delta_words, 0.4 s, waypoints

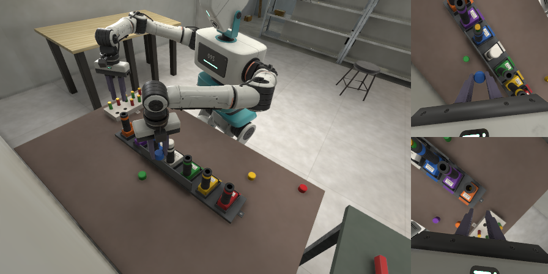R -349 561 789, 0 100 -5, -99 1 13, 36. L -112 548 459, -5 99 12, 90 -1 43, 32. Base. Camera 747, 7 70 71, 100 -9 0

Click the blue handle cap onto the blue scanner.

R left 63 down 46 away 65 tipaway 2 cw 18 L left 32 up 9 away 82 ccw 8 close 32 B500500500
